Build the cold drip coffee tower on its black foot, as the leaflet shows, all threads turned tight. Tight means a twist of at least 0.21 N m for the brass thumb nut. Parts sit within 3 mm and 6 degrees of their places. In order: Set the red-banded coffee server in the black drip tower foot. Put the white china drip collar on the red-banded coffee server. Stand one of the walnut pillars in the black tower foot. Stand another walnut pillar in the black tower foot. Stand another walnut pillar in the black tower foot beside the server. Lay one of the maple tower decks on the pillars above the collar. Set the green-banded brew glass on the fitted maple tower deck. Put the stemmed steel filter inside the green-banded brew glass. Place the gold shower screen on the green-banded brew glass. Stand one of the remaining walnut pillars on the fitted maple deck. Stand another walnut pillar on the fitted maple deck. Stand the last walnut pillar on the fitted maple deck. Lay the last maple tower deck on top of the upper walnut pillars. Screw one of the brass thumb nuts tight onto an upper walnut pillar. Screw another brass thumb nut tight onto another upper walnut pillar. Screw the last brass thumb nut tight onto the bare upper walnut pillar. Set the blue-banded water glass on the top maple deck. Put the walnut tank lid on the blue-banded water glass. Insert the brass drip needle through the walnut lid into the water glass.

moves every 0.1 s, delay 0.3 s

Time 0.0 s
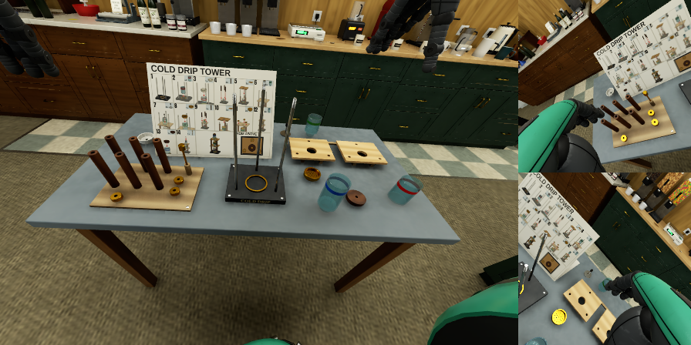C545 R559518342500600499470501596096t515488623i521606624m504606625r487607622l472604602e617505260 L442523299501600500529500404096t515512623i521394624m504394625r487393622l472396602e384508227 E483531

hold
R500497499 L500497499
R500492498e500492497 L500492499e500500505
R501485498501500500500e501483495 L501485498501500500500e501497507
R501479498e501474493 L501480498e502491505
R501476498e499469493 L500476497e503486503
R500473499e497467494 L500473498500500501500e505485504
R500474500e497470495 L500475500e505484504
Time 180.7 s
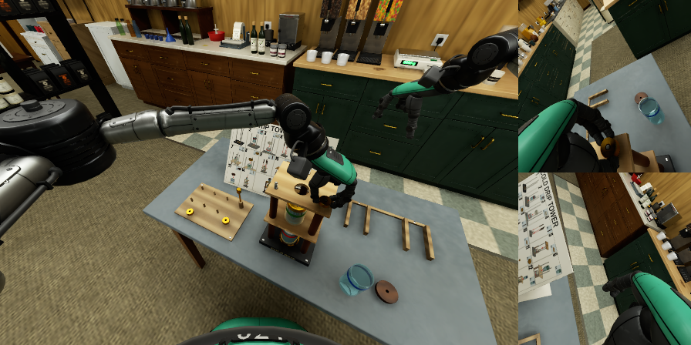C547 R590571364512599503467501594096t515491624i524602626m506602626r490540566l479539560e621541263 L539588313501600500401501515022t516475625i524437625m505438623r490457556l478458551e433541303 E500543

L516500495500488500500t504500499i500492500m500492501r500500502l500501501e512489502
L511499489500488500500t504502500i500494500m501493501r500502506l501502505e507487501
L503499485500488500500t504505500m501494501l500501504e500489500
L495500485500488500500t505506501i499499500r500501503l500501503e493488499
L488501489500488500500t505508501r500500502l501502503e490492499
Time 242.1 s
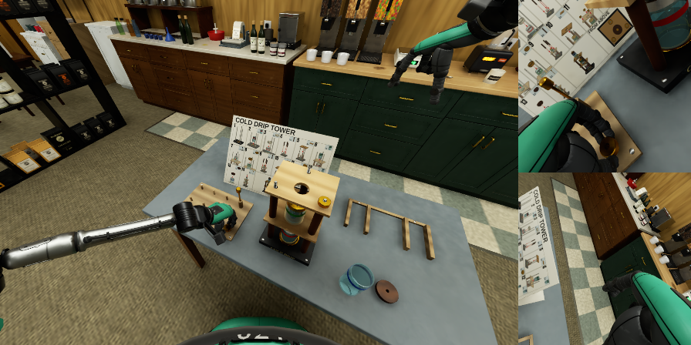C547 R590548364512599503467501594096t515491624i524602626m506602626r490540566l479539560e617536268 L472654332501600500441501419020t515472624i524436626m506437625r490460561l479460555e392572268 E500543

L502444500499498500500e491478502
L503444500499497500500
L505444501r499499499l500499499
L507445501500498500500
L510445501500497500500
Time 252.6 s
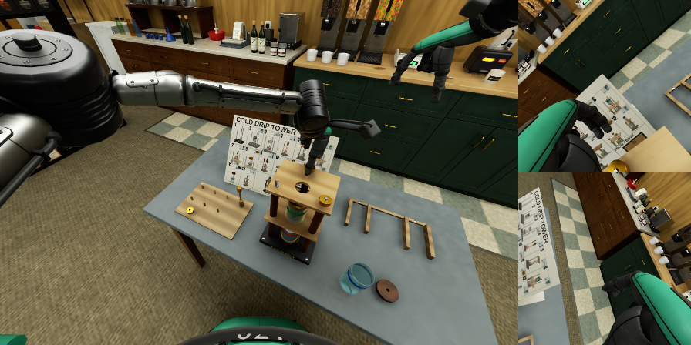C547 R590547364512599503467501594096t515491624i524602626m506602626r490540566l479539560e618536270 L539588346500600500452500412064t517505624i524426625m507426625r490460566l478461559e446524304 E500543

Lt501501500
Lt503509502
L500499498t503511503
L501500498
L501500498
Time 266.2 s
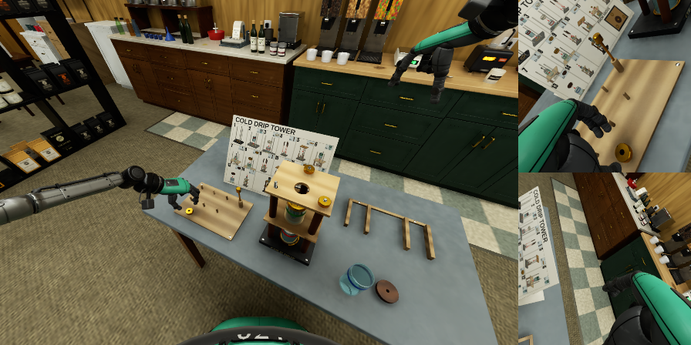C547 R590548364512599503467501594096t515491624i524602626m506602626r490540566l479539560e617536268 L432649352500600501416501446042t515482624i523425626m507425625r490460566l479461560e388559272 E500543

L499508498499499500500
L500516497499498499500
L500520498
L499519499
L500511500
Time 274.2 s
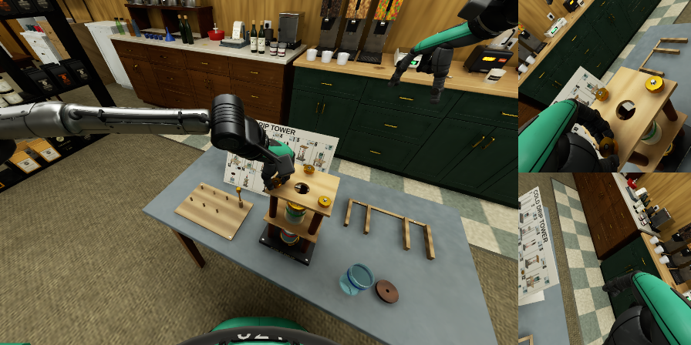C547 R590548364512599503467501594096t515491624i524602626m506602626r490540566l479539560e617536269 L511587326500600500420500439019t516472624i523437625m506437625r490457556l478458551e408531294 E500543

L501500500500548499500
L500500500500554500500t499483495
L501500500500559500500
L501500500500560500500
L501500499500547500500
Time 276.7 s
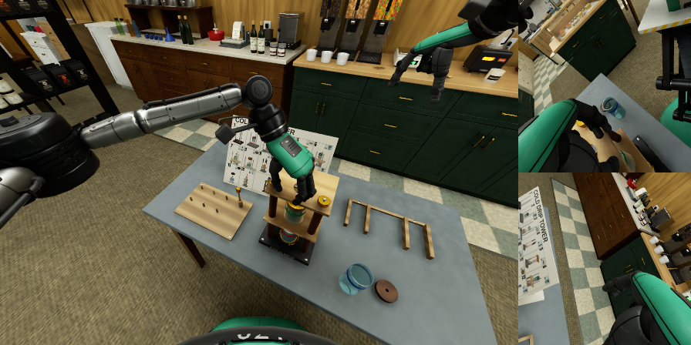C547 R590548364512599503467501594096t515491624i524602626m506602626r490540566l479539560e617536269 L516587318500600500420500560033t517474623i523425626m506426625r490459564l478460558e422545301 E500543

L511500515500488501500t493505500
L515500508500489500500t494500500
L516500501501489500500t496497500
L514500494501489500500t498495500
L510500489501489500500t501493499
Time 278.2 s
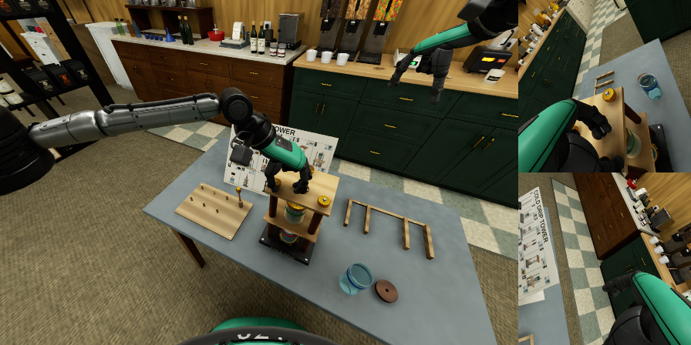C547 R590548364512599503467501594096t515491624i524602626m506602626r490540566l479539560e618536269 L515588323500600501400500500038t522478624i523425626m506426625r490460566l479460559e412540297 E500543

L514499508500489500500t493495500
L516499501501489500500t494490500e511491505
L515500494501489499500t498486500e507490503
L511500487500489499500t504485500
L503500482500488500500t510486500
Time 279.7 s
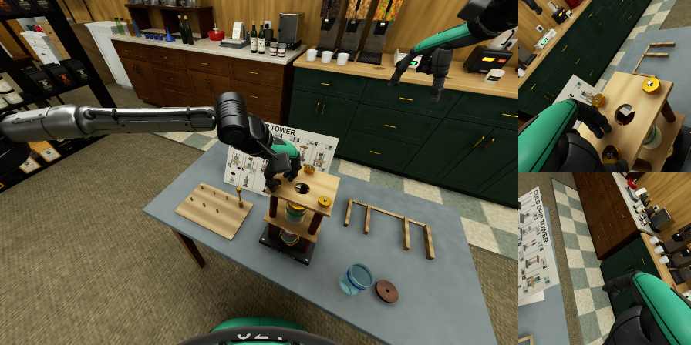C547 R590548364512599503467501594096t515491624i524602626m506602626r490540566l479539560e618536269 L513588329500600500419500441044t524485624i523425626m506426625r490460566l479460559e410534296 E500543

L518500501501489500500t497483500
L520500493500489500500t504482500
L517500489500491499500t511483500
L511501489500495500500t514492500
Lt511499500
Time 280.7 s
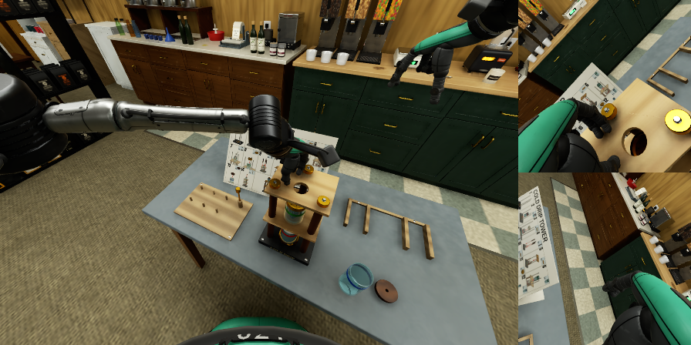C547 R590548364512599503467501594096t515491624i524602626m506602626r490540566l479539560e617536269 L521588331499600500439500420034t517475623i523425626m506426625r490460566l479460559e420532300 E500543

L483500490500500500500t496506501
L482500496t494507501
L482500504t492507501
L485500511t491505500e490497495
L492501515t491500499
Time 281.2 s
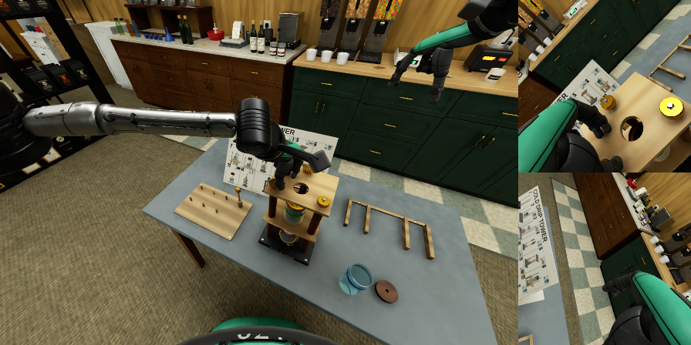C547 R590548364512599503467501594096t515491624i524602626m506602626r490540566l479539560e617536269 L516588328500600500440500420036t520476624i523425626m506426625r490460566l479460559e415533298 E500543

L501500516500500499500t496498499
L508500513t502497500
L512499508t504497500
L515499502
L516499495t506496500
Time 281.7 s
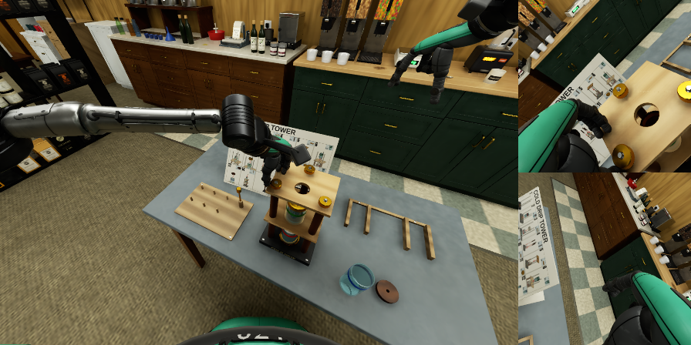C547 R590548364512599503467501594096t515491624i524602626m506602626r490540566l479539560e618536268 L511588333500600500440500420043t511484624i523425626m506426625r490460566l479460559e412532296 E500543

L513500487t508497500
L507500482t510500501
L500501480t510505501
L491501482t507510502
L484501489t502512502e486497494
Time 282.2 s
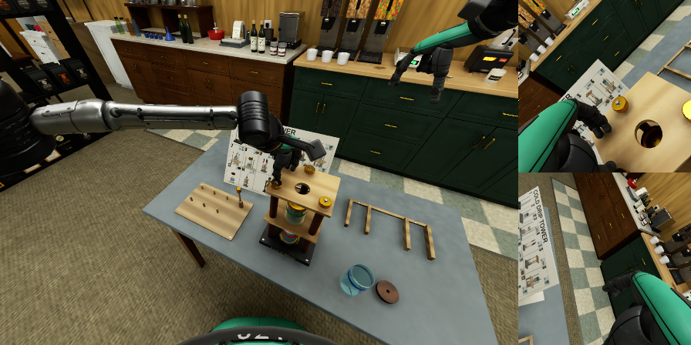C547 R590548364512599503467501594096t515491624i524602626m506602626r490540566l479539560e618536268 L518588333501600500440501420034t510475623i523425626m506426625r490460566l479460559e417533298 E500543

L482501498t498512501
L483501506t495509501
L489501512t494504500
L496500516t494500500
L504499515t496497499
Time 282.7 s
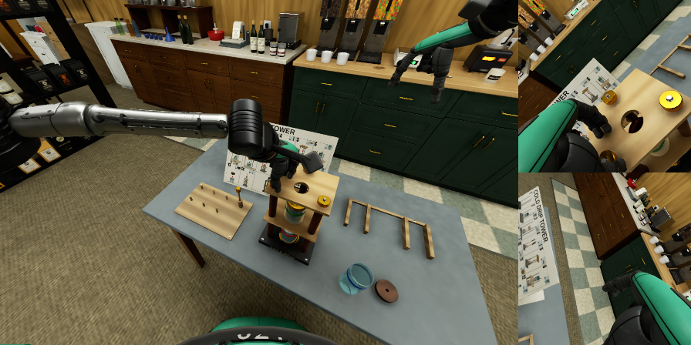C547 R590547364512599503467501594096t515491624i524602626m506602626r490540566l479539560e617536269 L514588328501600500440501420042t522482625i523425626m506426625r490460566l479460559e413532297 E500543

L510499512t497495499
L515499507t500494499
L517500500t502494500
L516500492t505494500
L512500484e508496503
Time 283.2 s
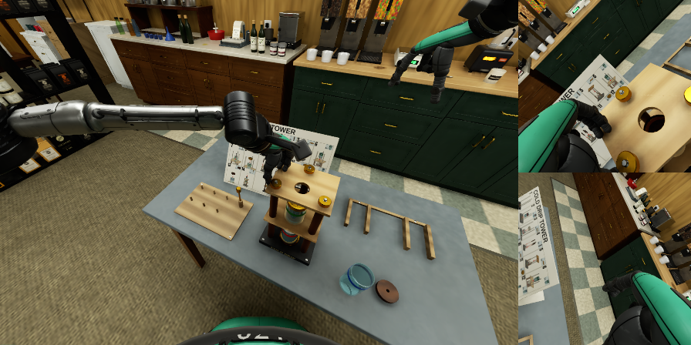C547 R590547364512599503467501594096t515491624i524602626m506602626r490540566l479539560e617536269 L513588335501600500440500420045t512486624i523425626m506426625r490460566l479460559e413533297 E500543

L504500479t508500501
L495501479t508506502
L487502484t507511502
L481502491t503514502
L480502500t497515502
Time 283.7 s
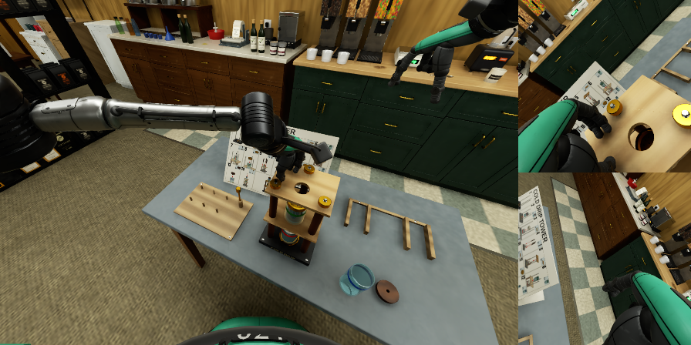C547 R590548364512599503467501594096t515491624i524602626m506602626r490540566l479539560e617536268 L518587331501600500440501420030t512470622i523425626m506426625r490460566l479460559e417531298 E500543

L483500509t495510501
L490500515t494504500
L499500517t495499500
L507500515t497495500
L513500510
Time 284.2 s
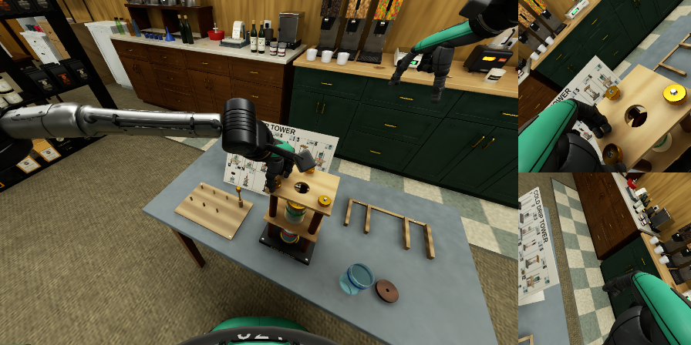C547 R590547364512599503467501594096t515491624i524602626m506602626r490540566l479539560e618536269 L511588329501600500440501420045t520485625i523425626m506426625r490460566l479460559e411532296 E500543

L517499504t501494499e516497507
L517499496t502495499
L515499488t506495499
L509501481t507499500
L501501478t509503501
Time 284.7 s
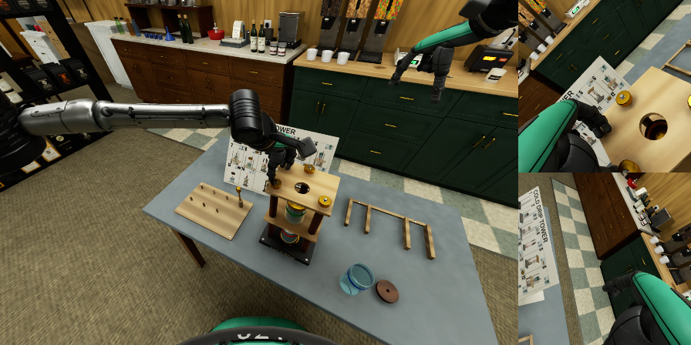C547 R590547364512599503467501594096t515491624i524602626m506602626r490540566l479539560e617536269 L515588336500600500440500420043t510483625i523425626m506426625r490460566l479460559e415532298 E500543

L491501481t506508502
L483501487t503510502
L479501494t498511502
L483500499t497507501
L492500500t496502500
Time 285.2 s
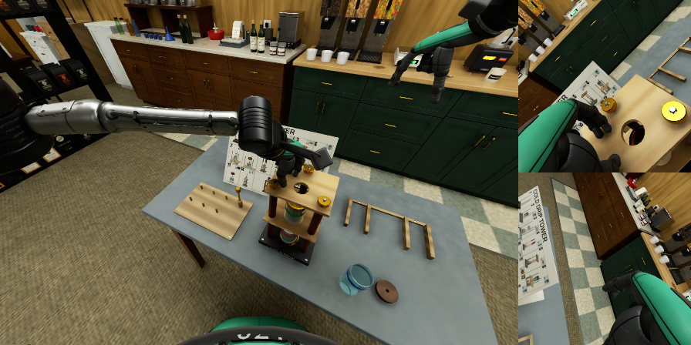C547 R590548364512599503467501594096t515491624i524602626m506602626r490540566l479539560e617536269 L517588328501600500440501420033t520473623i523425626m506426625r490460566l479460559e416532298 E500543

Lt497498500
hold
hold
L498499497t499494500i500506500m500505501
L498500495t499489500i500512500m500510501
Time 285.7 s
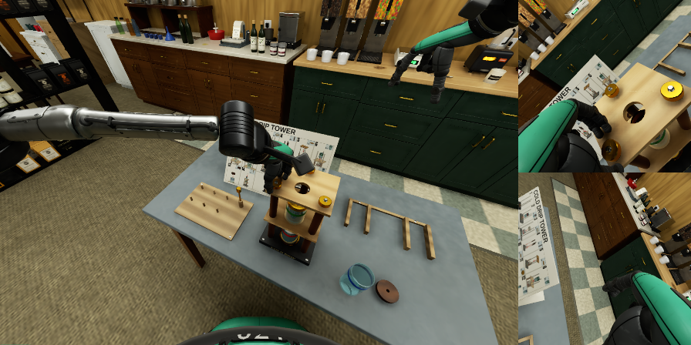C547 R590547364512599503467501594096t515491624i524602626m506602626r490540566l479539560e617536268 L511588327501600500440501420043t517483625i523425626m506426625r490460566l479460559e410532295 E500543

L499500496500501500500t499486499i500513500m500512500
L500500498500503500500t500495499i500503499m500502499
L500499500500507500500t501484495i499506498m500506497r500499498l500500499e498495498
L500499500500511500500t503471489i498513495m499512494r500500497l500500497
L500499500500514500500t504463483i497519493m499517492l501500497
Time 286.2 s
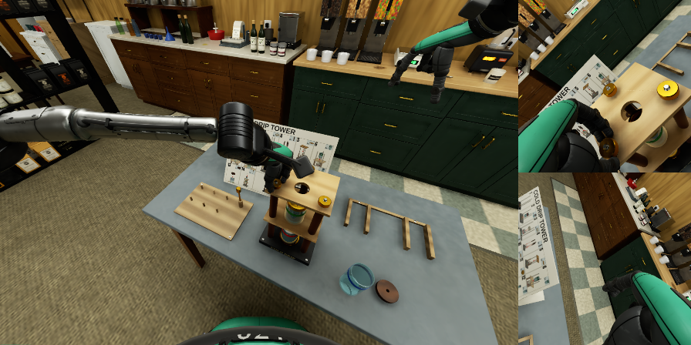C547 R590547364512599503467501594096t515491624i524602626m506602626r490540566l479539560e617536269 L511588325501600500439501421023t515473625i524435626m506435626r490460566l479460559e410532295 E500543

L500499500500517500500r500500497
L500499501500518500500t504464483i497520493m500516493r500500497l501499498
L501499500500518500500t502464483l500500498
L501498500500519500500t500468486i498518494m500514495r500500497l500500498
L501499500500519500500t499465484i498520493m500514494l500500498
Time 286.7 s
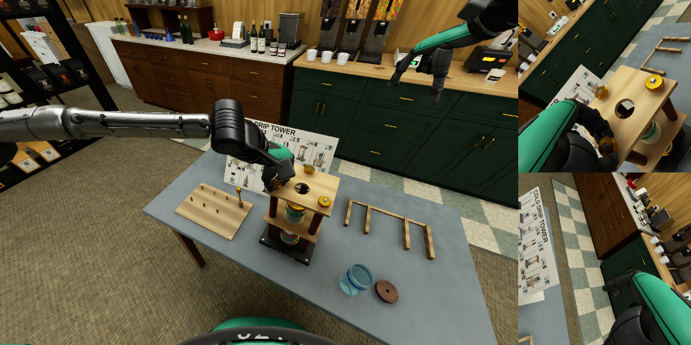C547 R590548364512599503467501594096t515491624i524602626m506602626r490540566l479539560e618536269 L511589325500600500424500435018t517469624i523436625m506437624r490460563l479460556e407532294 E500543

L501499499500519500500t498466485i498519493r500499497l500499498
L501499499500519500500t497467485i498517493m500512494l500499498
L501499499500519500500t496469487i497516494m500511495l500499498
L501499499500518500500t495470487r499499499
L501499499500514500500t495471488i497515495r499499499l500499499
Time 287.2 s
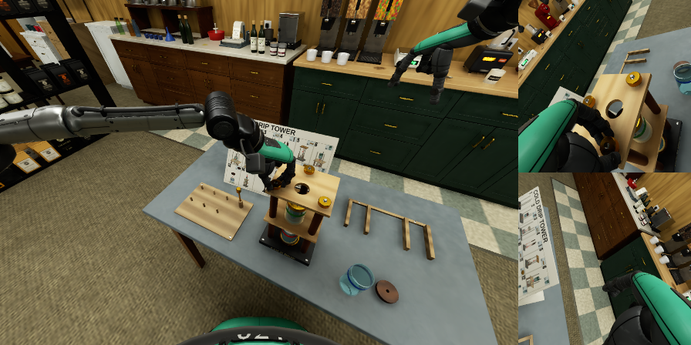C547 R590548364512599503467501594096t515491624i524602626m506602626r490540566l479539560e618536268 L511588326500600500406500465017t520470624i524437625m506438624r490460559l479460553e406534293 E500543

L501499499500509500500t494471488m500510496
L501499499500507500500
L501499499500507500500t493471488r500498499e503499502
L501499499500507500500
L501499499500507500500
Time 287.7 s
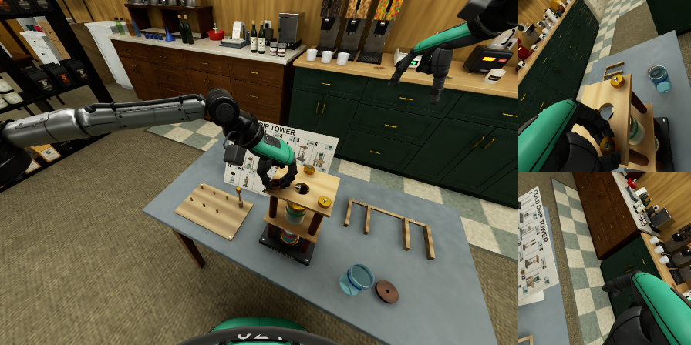C547 R590548364512599503467501594096t515491624i524602626m506602626r490540566l479539560e617536268 L511588326501600500400501491017t520470624i523436625m506438624r490458557l478458551e408538294 E500543

L501499499500507500500t492472489i498515495
L501499499500507500500t491472489
L501499499500507500500t491472488
L501499499500507501500t490472488i498514495
L501499499500507501500m501510496
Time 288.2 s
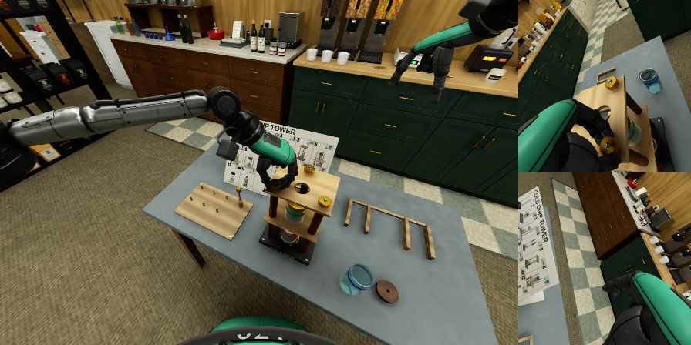C547 R590547364512599503467501594096t515491624i524602626m506602626r490540566l479539560e617536268 L511588326501600500400501503017t520470624i523437625m505438625r490457556l478458551e409538295 E500543

L500499501500507500500
L501499501500511500500
L501499501500517500500
L500500501500497500500t490472488i499511496
hold
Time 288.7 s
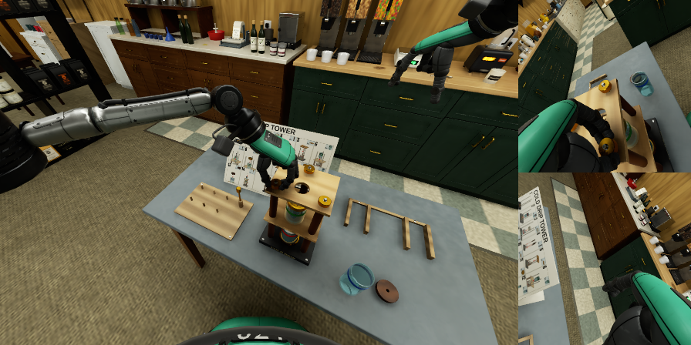C547 R590547364512599503467501594096t515491624i524602626m506602626r490540566l479539560e617536269 L511588325501600500401501515017t518470624i523438625m506437625r490457556l478458551e411540296 E500543

hold
hold
hold
L501500503501496501500t496481494i499507498m499509497
L502499504501490501500t498494498i500502499m500503499
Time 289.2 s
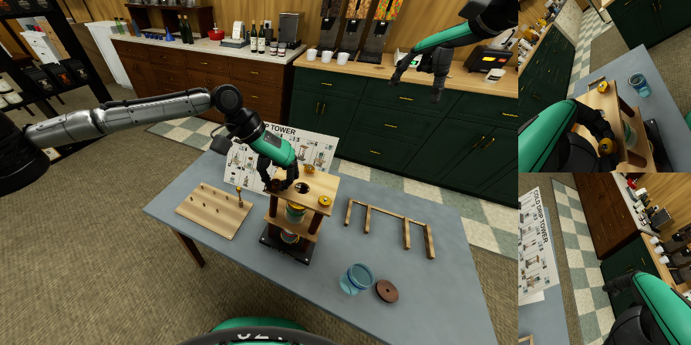C547 R590547364512599503467501594096t515491624i524602626m506602626r490540566l479539560e618536269 L511588325501600499401502516017t516470624i524439625m507436625r490457556l478458551e411540296 E500543

L502499504501477501500t500501500i500499500m500499500e492486496
L501500503501468501500i500498500m500498500e488481494
L500499502500477500500t499500500i500497500m500498500
L500499501500491500500t500500499i500498500m500497500
Lt500505499i499494500m500494500r500501502l500501501
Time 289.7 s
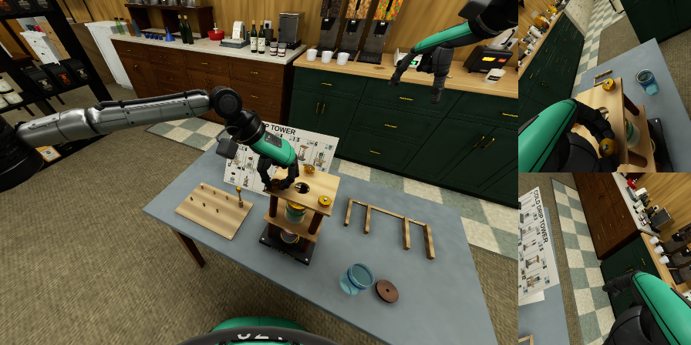C547 R590547364512599503467501594096t515491624i524602626m506602626r490540566l479539560e618536269 L511588326500600500400500499020t517472625i525438624m507436625r490457556l478458551e409538295 E500543

Li499493501r500502503l501502503
Lt499504500i499495501r500502507l501502506
Lt499501500r500500505l500501504
L499501499r500501503
Lr500500502l500500502
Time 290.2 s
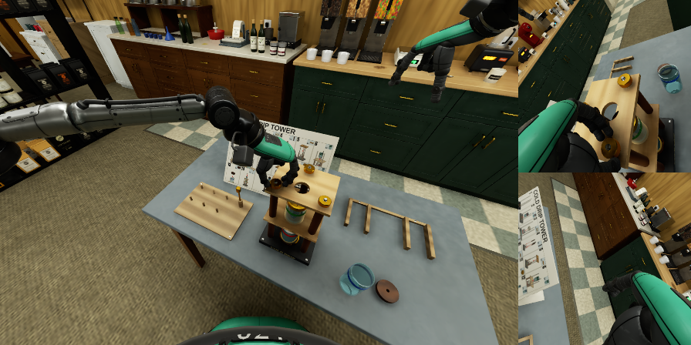C547 R590547364512599503467501594096t515491624i524602626m506602626r490540566l479539560e617536269 L511587326500600500402500478032t516477624i524431625m507430625r490458558l478459552e407534294 E500543

Lr500500502
Lr500500502
Lr500500502l501500502
hold
Lt500496501i500507500m500506500r500501501l501501501
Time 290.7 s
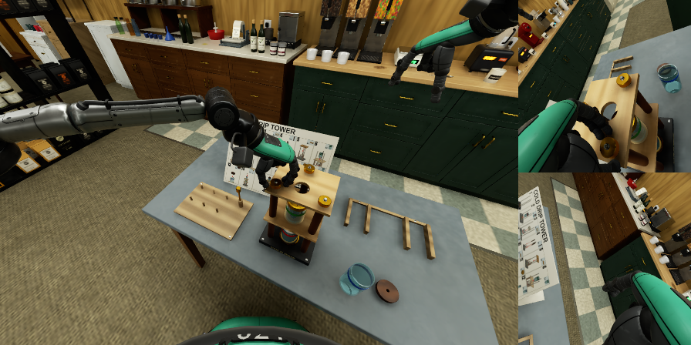C547 R590547364512599503467501594096t515491624i524602626m506602626r490540566l479539560e617536269 L511588326500600500402500479034t515478624i524429626m507428625r490459564l478460558e407534294 E500543

L499500499500501500500t500490501i500512500m500512500r500501501
L499500499500504499500t500489501i500506500
L500499499499508499500t500494500m500506500
L499500499499513500500t500492498i499507498m499504498
L500500499500516500500t501480493i498514496m499510495r500500497l500499498
L500500499500518500500t502474490i498516495m499513493l500500497
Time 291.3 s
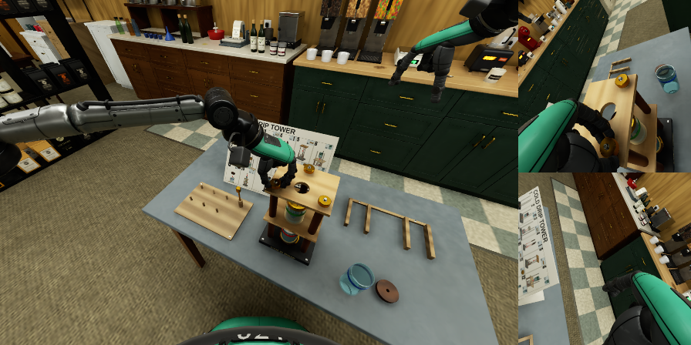C547 R590547364512599503467501594096t515491624i524602626m506602626r490540566l479539560e617536269 L511588325501600500402501483021t515472626i524435626m507436627r490460566l479461559e407535294 E500543

L500499499500519500500t501474490r500500497l501500497
L500499499500519500500t499474490i497516495m500514494r500500497l501499497
L500499499500519500500r500500497l501499498e511503505
L500499499500519500500t496475490r500500497l500500498
L500499500500518500500t495475491m500512495r500500497l500500498
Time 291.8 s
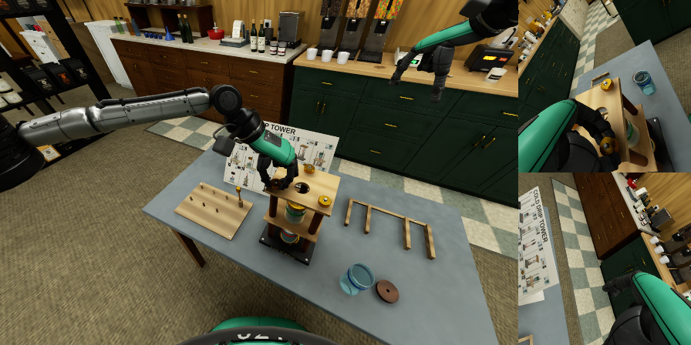C547 R590547364512599503467501594096t515491624i524602626m506602626r490540566l479539560e617536268 L511588325501600500401501514017t519470625i525438626m505438625r490460563l479461556e410539295 E500543

L500499500500519500500t493476491m500511495l500500498
L499499500500519500500t491477492i498515495m500509496r500499497l500499498
L499499500500516500500t489478492i499514495
L499499500501511500500t487480492m501507497l500499499
L499499500501508500500t486480493i499514495r499499499l500499499
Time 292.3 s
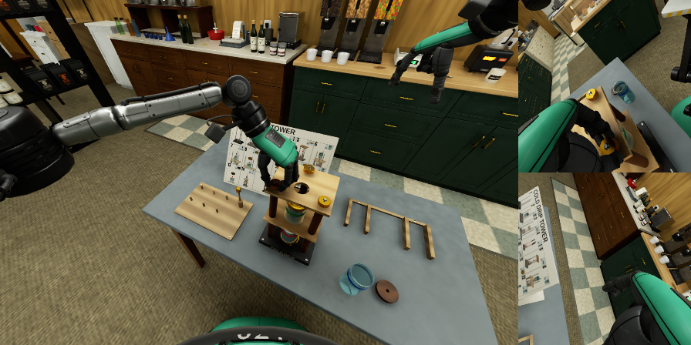C547 R590548364512599503467501594096t515491624i524602626m506602626r490540566l479539560e617536269 L511588325501600499412501547016t523470624i523438626m505440625r490460559l479460553e417542298 E500543

L499499500500507500500t486481493i498513496
L500499501500507500500t487481493i497510497r500499499l500499499
L501499502500507501500
L501499502500507501500
L500499502501506500500m500510496r499499499e507496503
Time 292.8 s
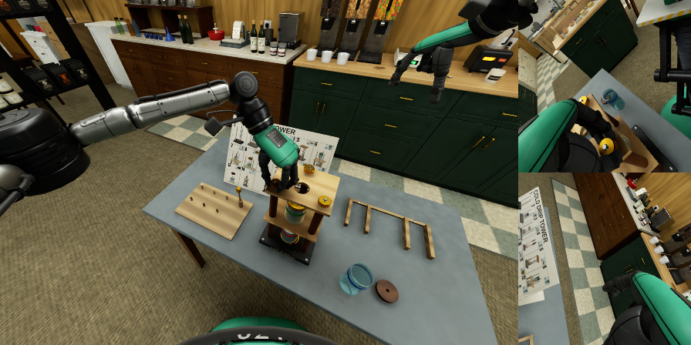C547 R590547364512599503467501594096t515491624i524602626m506602626r490540566l479539560e617536269 L511588325501600500421501562016t522470624i525440626m506438625r490459557l478459551e421543300 E500543

L500499502501506500500
L501499502500507500500
L501499502500507500500
L501499502501507500500
L500500500500499500500
